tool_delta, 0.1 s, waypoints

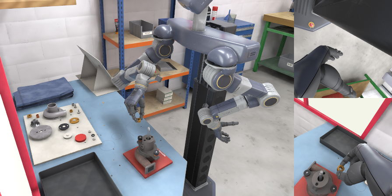R -20 636 904, 19 95 -26, -72 -4 -69, 5, tips 16 33 124, 15 61 125, 7 45 63, -10 43 56, -22 42 51. L 497 809 1062, 98 14 13, 17 -96 -23, 96, tips 15 12 123, 21 -106 124, 4 -106 125, -13 -107 122, -28 -104 102. Base. Camera 869, 2 50 86, 100 -3 0

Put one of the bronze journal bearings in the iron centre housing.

R525486508503501490495t501515495i502487496m500500500r500500500l501499501 L500501500500499500500 B500500500
